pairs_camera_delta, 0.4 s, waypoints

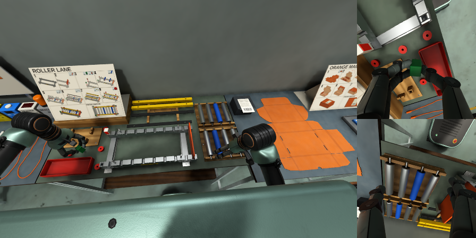R 246 143 628, -1 38 93, -92 35 -16, 126, tips 0 -75 146, 12 74 147, -12 74 147. L -485 142 633, 1 55 83, -39 77 -50, 15, tips 0 15 145, 12 -17 146, -12 -17 146. Base. Camera 731, 0 -56 -83

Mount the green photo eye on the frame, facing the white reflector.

R: position x=+0 y=+0 z=+0 rotation rx=+0.0 ry=-0.1 rz=+0.0 thumb thumb_x=+0 thumb_y=+0 thumb_z=+0 index index_x=+0 index_y=+0 index_z=+0 middle middle_x=+0 middle_y=+0 middle_z=+0 | L: position x=+49 y=+22 z=-16 rotation rx=+0.5 ry=+18.7 rz=+27.4 grip=-15 thumb thumb_x=+0 thumb_y=-32 thumb_z=-19 index index_x=+0 index_y=+26 index_z=-13 middle middle_x=+0 middle_y=+27 middle_z=-13 | base forward=+0 left=+0 turn_left=+0.0
